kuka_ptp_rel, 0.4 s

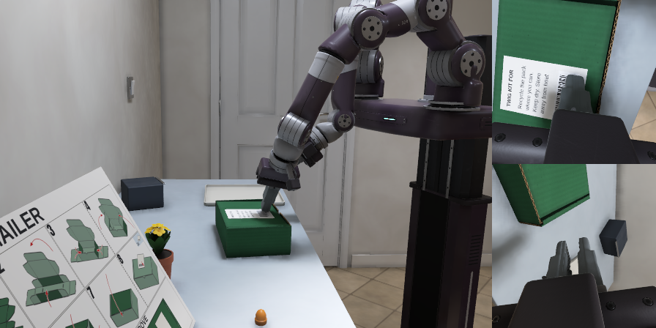R joints -42 11 83 81 57 -50 -96, 416 -60 153, 78 -16 -61, 60 -12 79, 14. L joints -6 40 55 57 56 29 -149, 498 54 88, 12 -41 -90, -95 20 -22, 0. Torso joints 861. Base. Camera 943 1077 413, -35 -92 -19, -94 35 1

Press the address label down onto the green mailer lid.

R: PTP_REL {A1 -0.03, A2 0.00, A3 0.03, A4 0.01, A5 0.00, A6 -0.03, A7 0.05}
L: PTP_REL {A1 -0.01, A2 -0.74, A3 0.07, A4 0.52, A5 -0.22, A6 0.07, A7 0.25}
